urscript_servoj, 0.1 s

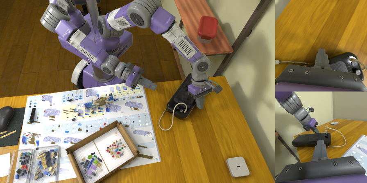R joints -48 80 30 79 130 22 -1, 176 530 106, -17 96 -21, 99 17 0, 0. L joints 59 24 -38 90 52 35 114, 102 748 41, 23 40 -89, 87 -50 0, 0. Torso joints 46. Camera 582 709 782, -43 -29 -85, -56 83 1
servoj([-0.8391, 1.3889, 0.5311, 1.3843, 2.2739, 0.3771, -0.0092]) # right
rq_move(255) # right
servoj([1.0341, 0.4262, -0.6643, 1.5683, 0.9098, 0.6074, 1.9892]) # left
rq_move(255) # left
set_torso([0.046])

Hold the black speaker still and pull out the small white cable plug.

servoj([-0.8392, 1.3880, 0.5303, 1.3857, 2.2754, 0.3781, -0.0100]) # right
servoj([0.9689, 0.3360, -0.6656, 1.7247, 0.8969, 0.5196, 1.9633]) # left
rq_move(254) # left
